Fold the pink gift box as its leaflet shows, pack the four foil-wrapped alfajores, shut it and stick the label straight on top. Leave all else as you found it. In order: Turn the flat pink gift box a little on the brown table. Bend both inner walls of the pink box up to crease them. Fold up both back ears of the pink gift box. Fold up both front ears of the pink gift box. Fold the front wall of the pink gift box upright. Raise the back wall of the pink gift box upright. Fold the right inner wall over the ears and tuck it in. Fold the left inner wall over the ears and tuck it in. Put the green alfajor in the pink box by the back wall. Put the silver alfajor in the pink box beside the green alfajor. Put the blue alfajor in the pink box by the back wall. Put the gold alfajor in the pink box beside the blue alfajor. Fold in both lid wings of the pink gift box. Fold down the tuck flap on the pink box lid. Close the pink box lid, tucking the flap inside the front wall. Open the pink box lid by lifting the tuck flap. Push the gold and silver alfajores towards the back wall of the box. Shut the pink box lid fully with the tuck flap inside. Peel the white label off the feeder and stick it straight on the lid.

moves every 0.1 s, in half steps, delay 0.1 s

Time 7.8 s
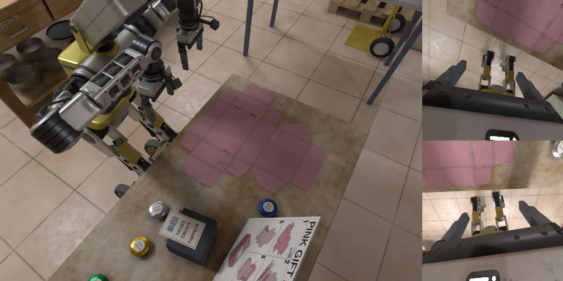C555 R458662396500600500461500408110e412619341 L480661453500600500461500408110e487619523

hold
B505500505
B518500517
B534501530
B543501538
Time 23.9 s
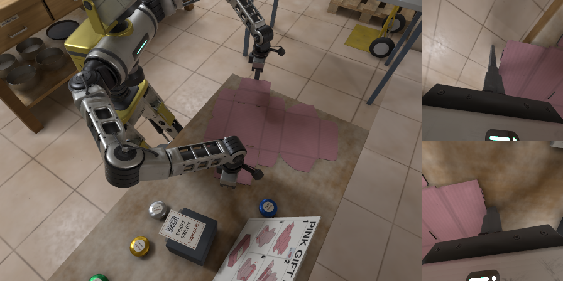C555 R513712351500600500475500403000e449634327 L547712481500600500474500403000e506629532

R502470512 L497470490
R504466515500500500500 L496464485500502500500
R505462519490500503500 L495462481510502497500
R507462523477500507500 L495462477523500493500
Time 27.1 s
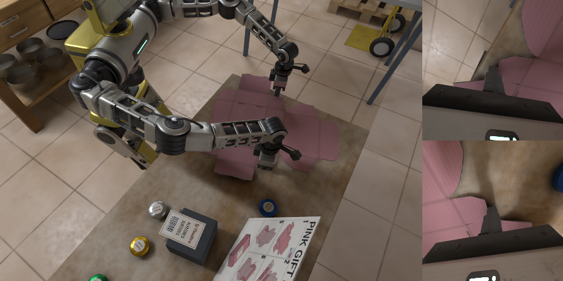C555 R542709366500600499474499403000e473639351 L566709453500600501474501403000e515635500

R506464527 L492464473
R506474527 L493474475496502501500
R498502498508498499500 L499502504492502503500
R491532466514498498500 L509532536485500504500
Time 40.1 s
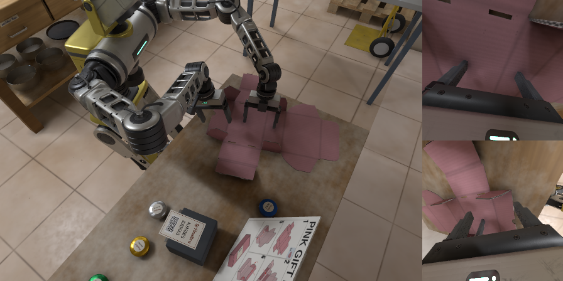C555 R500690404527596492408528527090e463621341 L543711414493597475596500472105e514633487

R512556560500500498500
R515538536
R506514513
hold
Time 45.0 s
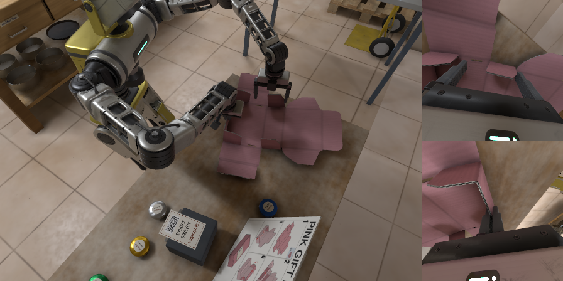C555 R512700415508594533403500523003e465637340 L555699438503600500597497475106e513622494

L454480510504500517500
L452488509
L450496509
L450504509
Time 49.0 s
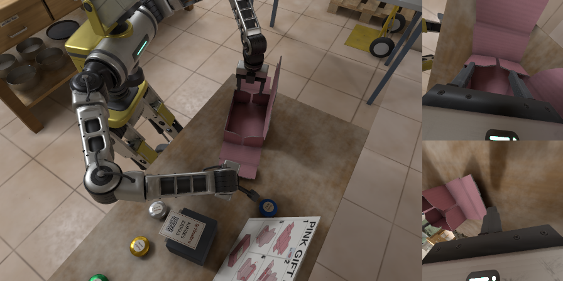C555 R512703351511588546470547417000e435645321 L534694442500600500597500474076e510614504

R503510507
R502520512
R502526514
R504524515
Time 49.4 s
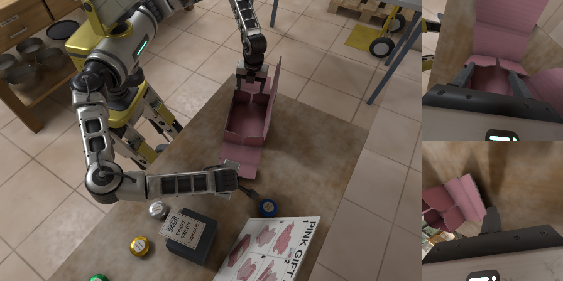C555 R512705352511588546470547417000e435646321 L534694442500600500597500474076e510614504

R504516515
R506502515
R509470523500498500500
R513440538
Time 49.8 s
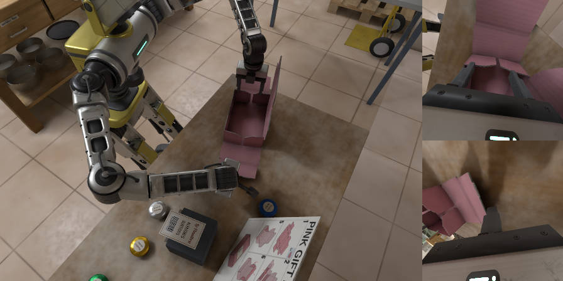C555 R513707355511588545470546417000e436647321 L534694442500600501597500474076e510614504

R515432549500496498500
R517440551500496498500
R519456551500496498500
R518468547500496498514
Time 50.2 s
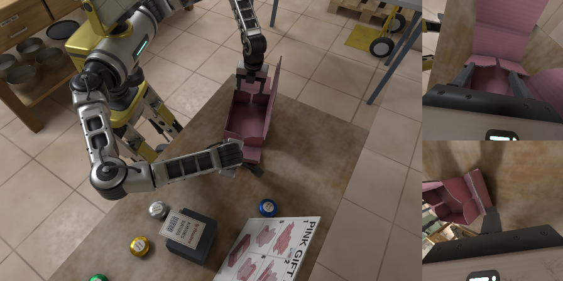C555 R516694366511588545473547416000e440643322 L534694442500600501597500474076e510614504

R516484541503496496500
R517498535505496497528
R516512533507496497500
R514520532507496497526
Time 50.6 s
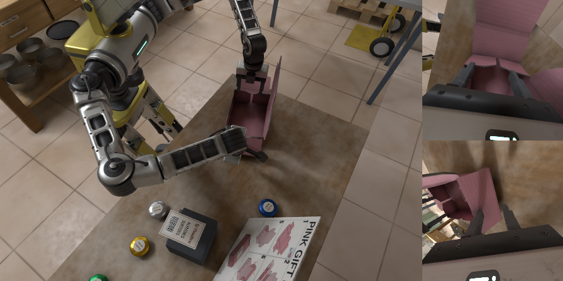C555 R519690374511587548477549416042e444642324 L534694442500600501597500475076e510614504

R515522538509498495500
R518518547509498495508e517510510
R517512549e522500513
R516506547502498500482
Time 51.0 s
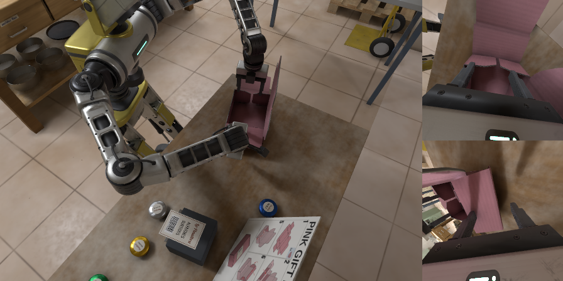C555 R521694383513584553481554418076e447645326 L534694442500600501597500475076e510614504

R514504542
R515502536
R515506534496500501503
R516512533492500501508
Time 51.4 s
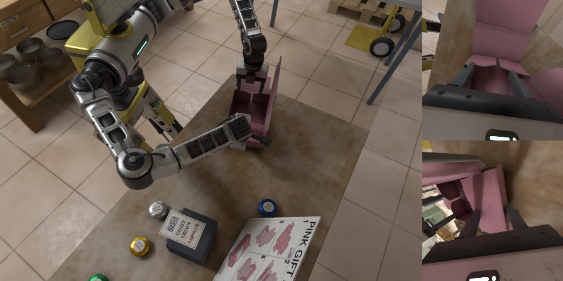C555 R524694392512584553481554418060e453645330 L534694442500600501597500475076e510614504

R513522524486500502500
R509530511477502503497
R508532501470502498500
R507532495465502489489
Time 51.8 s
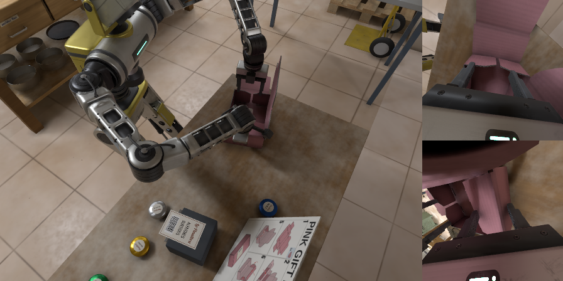C555 R526698396511589544480546413063e459644334 L534694442500600500597500475076e510614504

R508528489462504481500
R508526487461504474488
R508522483460506472500
R508518483461508472488
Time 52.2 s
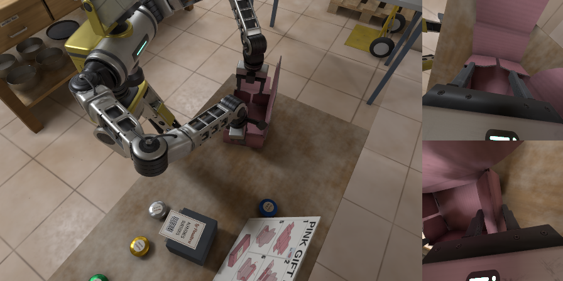C555 R527703394524595518482523404041e461640336 L534694442500600500597500475076e510614504

R509514481467510473500
R509514481475508476490
R511514479484506484487
R511514481491504491490
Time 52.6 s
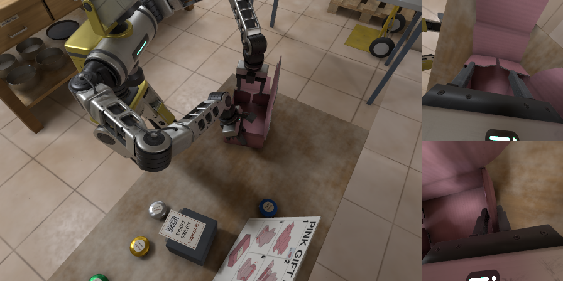C555 R528705392543590494479504402020e463638338 L534694442500600500597500475076e510614504

R508512485494504497491 L500526500500502500500
hold
hold
R507512491
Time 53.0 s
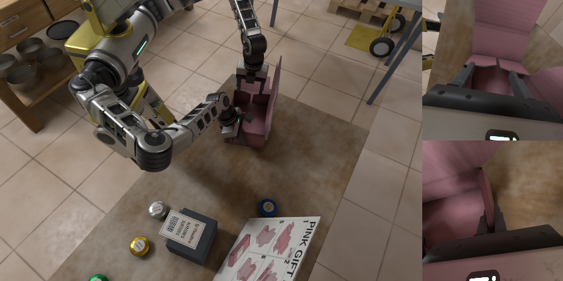C555 R528706390547588490478501402010e464638338 L534694442500600500597500475076e510614504

R507524491
R506540489
R506552489
R502554488
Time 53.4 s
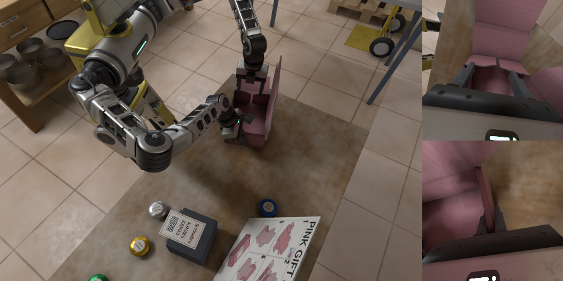C555 R529708390549587490478501402010e464639338 L534694442500600500597500475075e510614504

R502552488
hold
hold
L497494504500506498500
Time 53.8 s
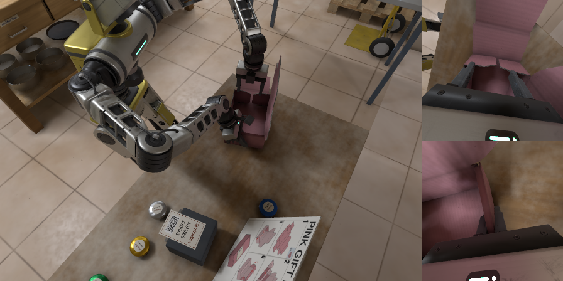C555 R529709390548587490478501402010e464640339 L534694442500600500597500474076e511614504

L496466512496514497500
L506450527489532492500
L514458546483548490460
L522478562481558491460
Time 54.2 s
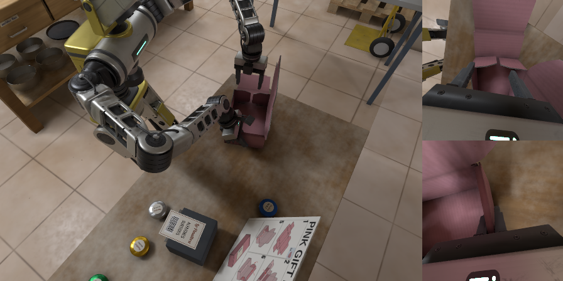C555 R529709390547588490478501402009e464640339 L533688445502600496593497463076e509611511

L525496568481560491460
L526504570481558491464e466534596
L526506570481558491500e464536586
L527512568481560491500e463540576
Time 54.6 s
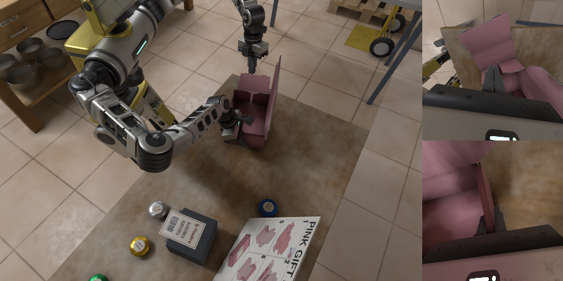C555 R529709390547588490478501402009e464640339 L538685462504597478565481426000e502616533

L527518568481560489500
L529526565481560489500
L530538561481560489500
L527550550481560491500
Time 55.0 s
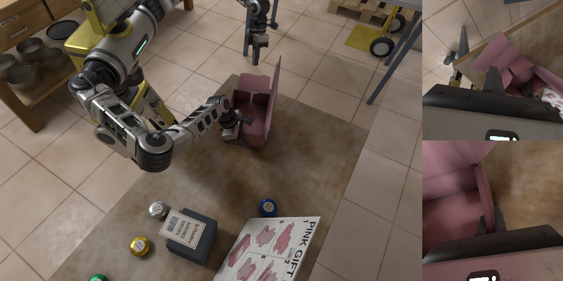C555 R529709390547588490478501402009e464640339 L542688475500594465531466411000e495626547

L523560538483556492500
L516570518487540492500
L508570501493522495500
L505546495498510498500
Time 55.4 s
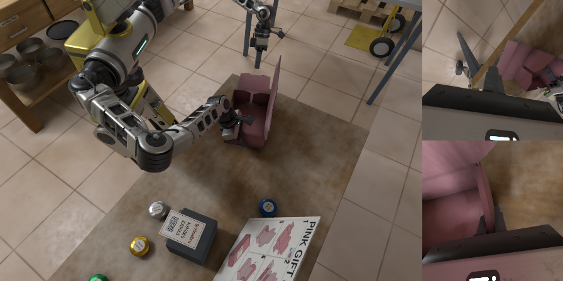C555 R529709390547588490478501402009e464640339 L546701483490588454492453412000e495634548

L505518495
L505504497
hold
hold
hold
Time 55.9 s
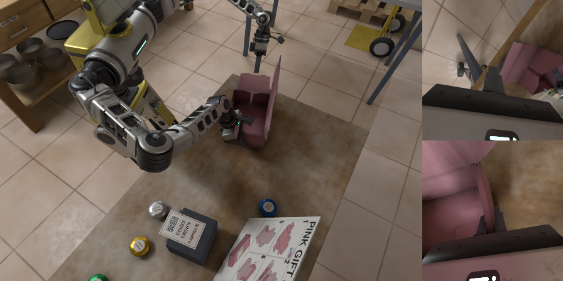C555 R529709390547588490478501402009e464640339 L546705483489588454489453412000e496637547

L507504497
L508506497
L507506497
hold
L505504497
hold
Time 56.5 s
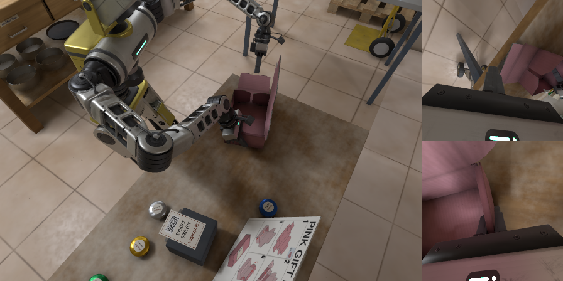C555 R529709390547588490478501402009e464640339 L547705483489588454489453412000e496637547

L503508494
L496520485500498502500e503496494
L491530475500496502500
L495522475
L499502480
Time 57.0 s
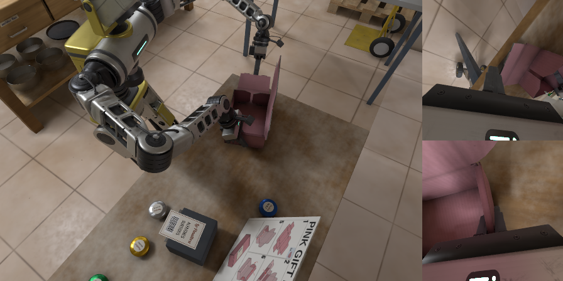C555 R529709390547588490478501402009e464640339 L545708480490588454491453412000e497637546

L498464471
L496434457500502498500
L493430447500504498500
L494442445500504498500
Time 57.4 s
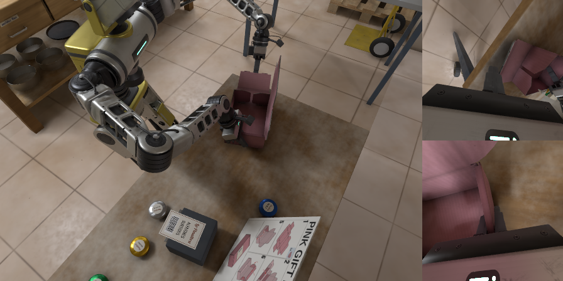C555 R529709390547588490478501402009e464640339 L544701474490588454490453412000e498634545

L493458447500504500500
L495472449498504500514
L496488455498506500500
L497502461496504499536
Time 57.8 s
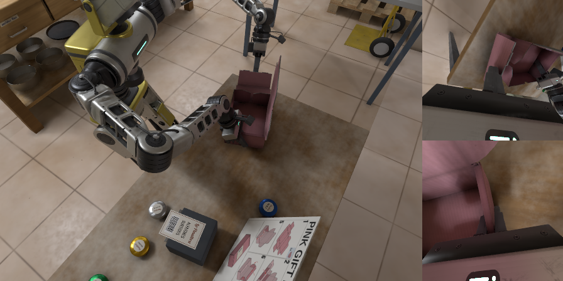C555 R529709390547588490478501402009e464640339 L542691463490588454487453413006e500630541

L497514463492504499500e510504487
L497522463490504499526e510506487
L496524457490504501500
L493522451492502501508
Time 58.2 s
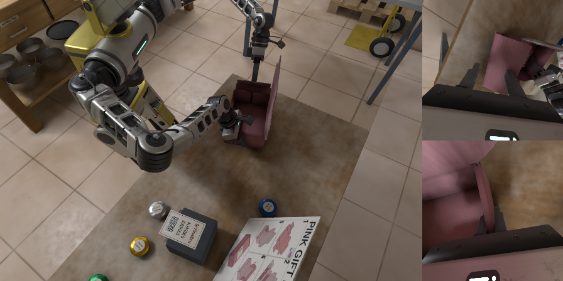C555 R529709390547588490478501402009e464640339 L540692455490586450483449416068e502630538

L493514449496502501500
L493510451500502502481
L494506455
L495504461502500500496
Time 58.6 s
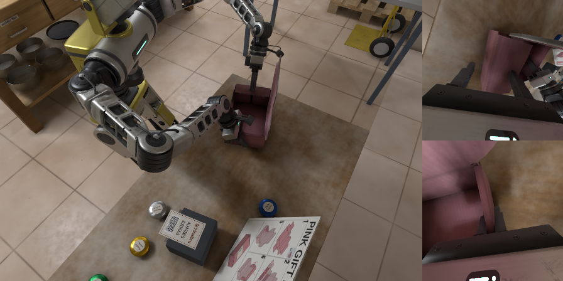C555 R529709390547588490478501402009e464640339 L538694445489584446483445418065e506632533

L497508463504500499500
L499514465508500497506
L500524474516500498500
L504530484521500495496e514478456
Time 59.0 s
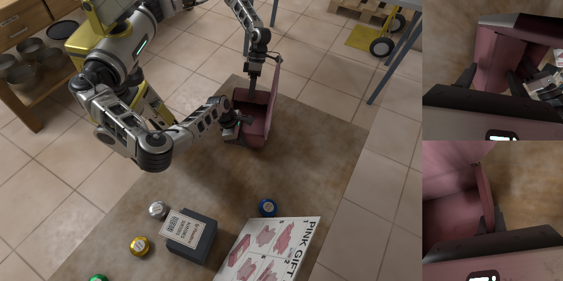C555 R529709390547588490478501402009e464640339 L536695437490585449482448416066e509631526

L507534495525500483500
L510532501528498474487
L514532504527496465500
L516530502524496461488
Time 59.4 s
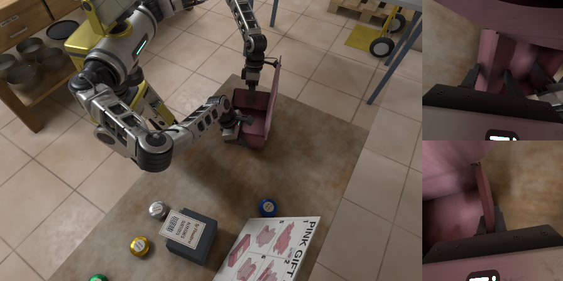C555 R529709390547588490478500402009e464640339 L536701437500594465478466409053e511625518

L517526510524494459500e503480466
L517522508522492459490e506500471
L517518510517490462488e506506475
L517514508512492469490e505508478
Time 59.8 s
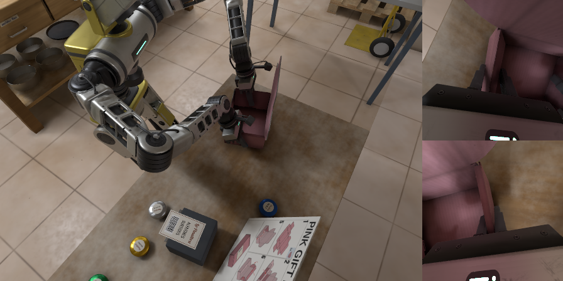C555 R529709390547588490478501402009e464640339 L539705439530594483475490404031e511620510

L519516511507494481490e503510490
L517516508503496490490e504514501
L515514506503498496490e502508498
L512512502500498498494e502506502
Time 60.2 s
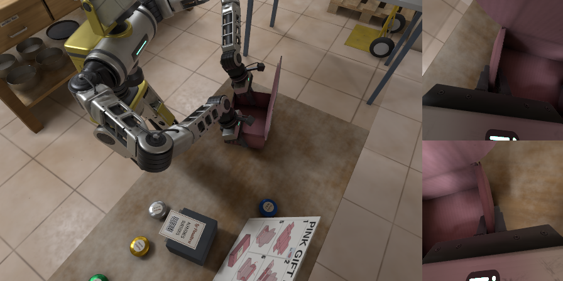C555 R529709390546588490477500403009e464640339 L540706440546588489478500402014e512621508

Le500502498
L510514499
L510528501
L510542501
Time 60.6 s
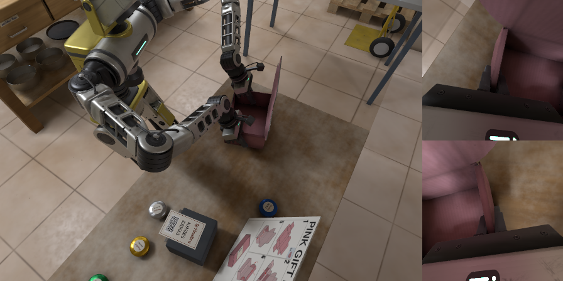C555 R529709390546588490477500403009e464640339 L540706441547588489478500402010e512621508

L508552503e508542499
L508552503e509554509
L508552503
L508548503
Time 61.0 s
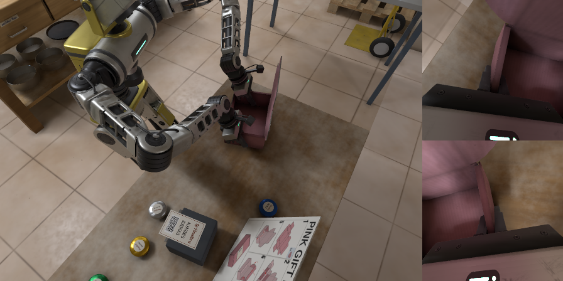C555 R529709390546588490477500403009e464640339 L541709441548587489479500402010e513625509

hold
hold
hold
hold
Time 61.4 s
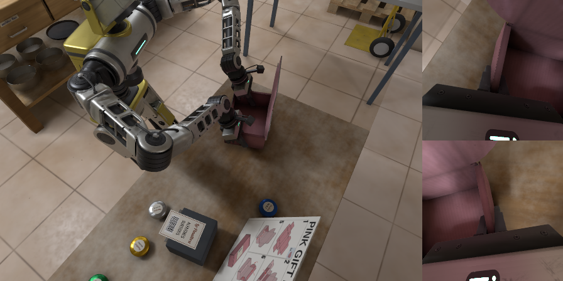C555 R529709390546588490477500403009e464640339 L541709441547588490478500402009e513626509

R509514493498498500495 L508518501500500500495
R509490495498496500495 L506494499500500500495
R491484495499504496495 L497488493500506498495
R464486497501510496521 L483488494500512498521
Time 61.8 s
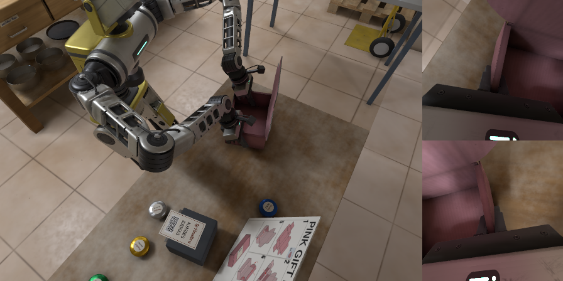C555 R529709389545589490478500402009e464639339 L541709440546588490478500402009e513625509

R468494499500508498500 L482494496500510500500
R488494500500502502500 L494492497500504502500
R492466503503500510500 L494466501503500510500
R485434504505500519500 L485434504505500519500
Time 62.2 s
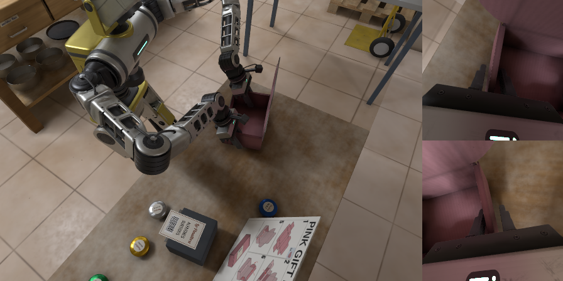C555 R524707389546588487473500404030e462638337 L538707439545588487473500404030e512624510

R479418505507500523500e494446499 L481418505507500523500
R478420499507502523540 L482420510507500523500
R472434470508520517540 L497432536504496517500
R460452438509538511540 L511450562501492510500
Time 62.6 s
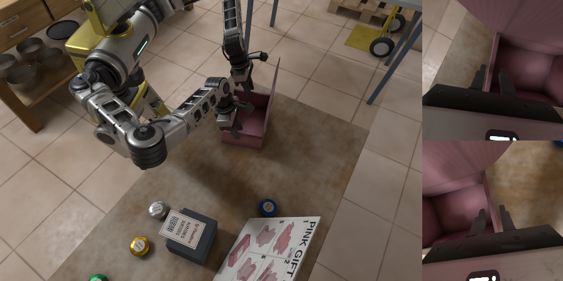C555 R521692390534593491473500404030e461628336 L535693440534594490473500404030e509615513

R446470422509544507515 L515474581499490510500
R437482416507540505500 L516492587501490510500e472504571
R431492414505536505500 L517500591501490510500
R429496413503534505500 L516498587501488508500
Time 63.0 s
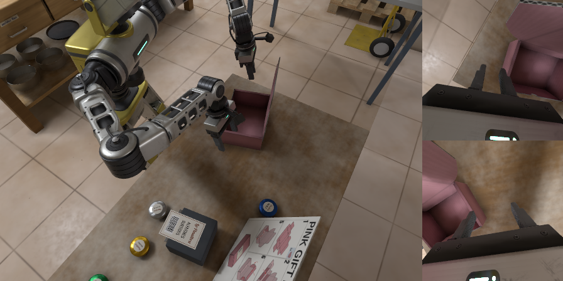C555 R509682374524597489446504416078e448626327 L538684457525597493479498402030e504614528

R425498415501532504500 L513496568501490506500
R423500416501530504500 L509496548501494504500
R423502414501528504500 L505498523
R425502415501528504500 L503500508
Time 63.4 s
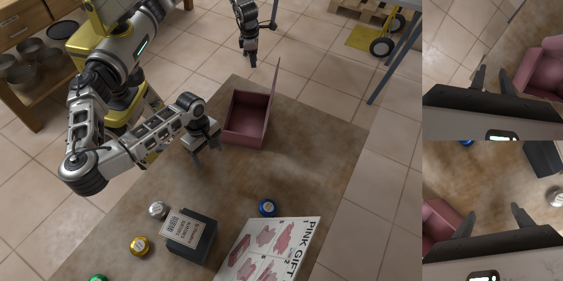C555 R495681358519597487430504429078e427630318 L540683471520598494485497401030e499617539

R425502417501528504500 L502500500500500500500
R423502416502526502500
R421502416500526502500
R421502416499526504500
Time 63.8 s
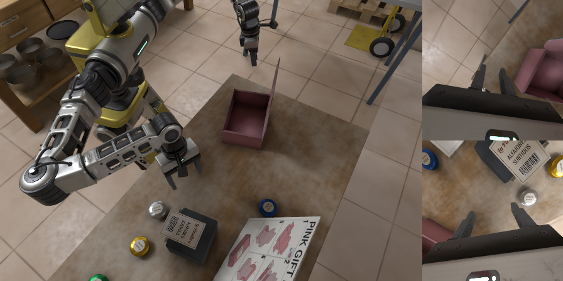C555 R477682338513598485415503447078e404635316 L541682473520598494486497401030e498617540

R423502416499526504500
R423502416500526502500e423530528
R423502416500526502500
R423502416498526502500
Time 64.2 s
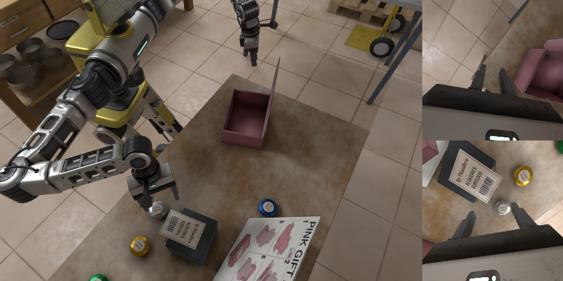C555 R462682322509598483407502462078e384641321 L541682473520598494486497401030e498617539

R423504416497528504500
R423504416497528504500e456522526
R423504416498530502500
R423506416498532502500
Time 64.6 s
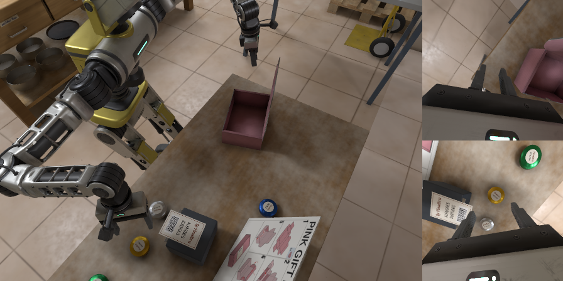C555 R443682302503598481401500484078e373646327 L541682473520598494486497401030e498617539

R425512417496534501500
R429516417494536501500e484508512
R434528424494542501500
R443538433494544501500
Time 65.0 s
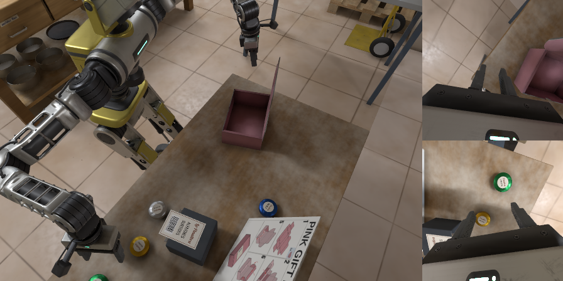C555 R428684286499598480400500506078e367648331 L541683473520598494486497401030e498617539

R462540454492538501500 L500500500
R481536475494528501500
R495522491496514501500
R500508498498504500500
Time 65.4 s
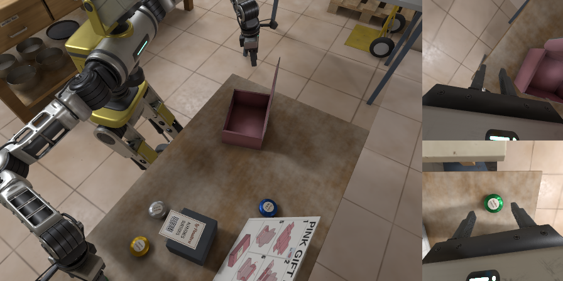C555 R418693273491597477407500536078e366647331 L541683473520598494486497401030e498617539

hold
hold
hold
hold
R500500502 L496498501
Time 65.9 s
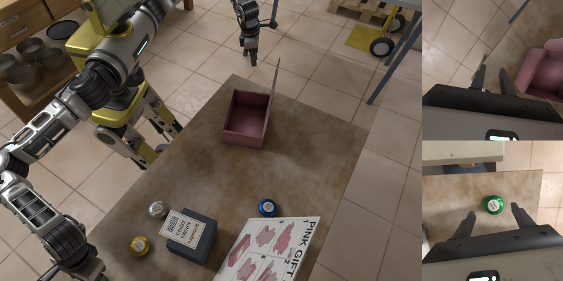C555 R418694273491597476408500538078e366647331 L541683473520598494486497401030e498617539

hold
L498498502
hold
hold
R500530498e502510500
